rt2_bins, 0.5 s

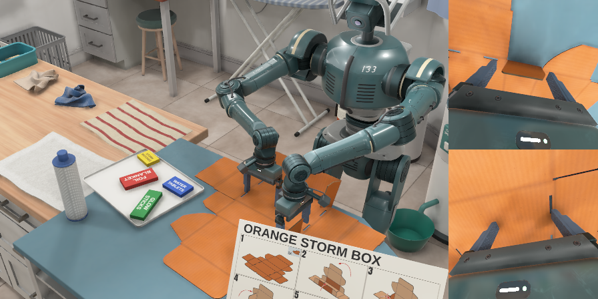R 497 -74 16, 7 0 -100, -2 -100 0, 110. L 607 115 57, 1 0 -100, 100 -6 1, 104. Base. Camera 1574 720 1086, -63 -55 -55, -64 77 -4

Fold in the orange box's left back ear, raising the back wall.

0 128 128 128 128 128 128 0 125 128 126 128 128 129 13 128 128 128
